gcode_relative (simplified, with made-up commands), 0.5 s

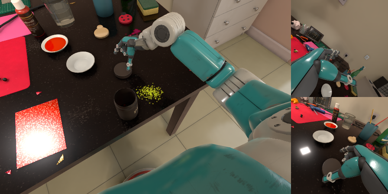R 415 -126 52, -4 55 -83, 100 8 0, 45, tips 10 -7 82, 10 68 82, 4 29 49, -6 26 43, -14 26 39. L 365 118 308, 53 -84 14, -85 -53 5, 63, tips 10 8 81, 14 -69 82, 3 -70 83, -8 -70 80, -19 -69 68. Camera 111 -32 385, 43 -24 -87, -49 -87 0

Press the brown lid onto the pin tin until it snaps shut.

T1 G91 G1 X-0.1 Y-0.5 Z-18.8 A0.0 B0.0 C0.0 S47.0
